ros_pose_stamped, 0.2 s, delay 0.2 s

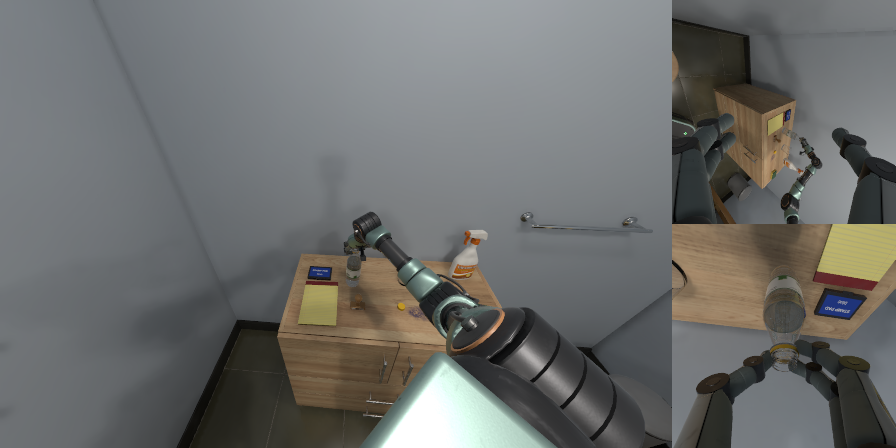R 591 -563 1026, 42 -26 -87, 52 85 0, 16, tips 0 -18 145, 12 19 146, -12 12 145. L 529 323 1293, 46 -65 -60, 46 -41 79, 108, tips 0 63 146, 12 -62 147, -12 -62 147. Camera 121 -57 1645, 62 -53 -58, -65 -76 0
right_pose: {position: {x: 0.5915, y: -0.5626, z: 1.0261}, orientation: {x: 0.262, y: 0.930, z: -0.072, w: 0.246}}
right_gripper: {position: 0.0158}
right_thumb: {thumb_x: 0.0000, thumb_y: -0.0176, thumb_z: 0.1446}
right_index: {index_x: 0.0115, index_y: 0.0186, index_z: 0.1464}
right_middle: {middle_x: -0.0115, middle_y: 0.0122, middle_z: 0.1455}
left_pose: {position: {x: 0.5295, y: 0.3234, z: 1.2934}, orientation: {x: 0.833, y: 0.328, z: 0.105, w: 0.433}}
left_gripper: {position: 0.1078}
left_thumb: {thumb_x: 0.0000, thumb_y: 0.0628, thumb_z: 0.1456}
left_index: {index_x: 0.0115, index_y: -0.0621, index_z: 0.1465}
left_middle: {middle_x: -0.0115, middle_y: -0.0621, middle_z: 0.1465}

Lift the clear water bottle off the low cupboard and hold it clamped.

right_pose: {position: {x: 0.5923, y: -0.5637, z: 1.0261}, orientation: {x: 0.262, y: 0.930, z: -0.072, w: 0.247}}
right_gripper: {position: 0.0010}
right_thumb: {thumb_x: 0.0000, thumb_y: -0.0001, thumb_z: 0.1372}
right_index: {index_x: 0.0115, index_y: 0.0021, index_z: 0.1404}
right_middle: {middle_x: -0.0115, middle_y: 0.0007, middle_z: 0.1405}
left_pose: {position: {x: 0.5294, y: 0.3233, z: 1.2931}, orientation: {x: 0.833, y: 0.328, z: 0.105, w: 0.432}}
left_gripper: {position: 0.1080}
left_thumb: {thumb_x: 0.0000, thumb_y: 0.0631, thumb_z: 0.1453}
left_index: {index_x: 0.0115, index_y: -0.0622, index_z: 0.1463}
left_middle: {middle_x: -0.0115, middle_y: -0.0622, middle_z: 0.1463}
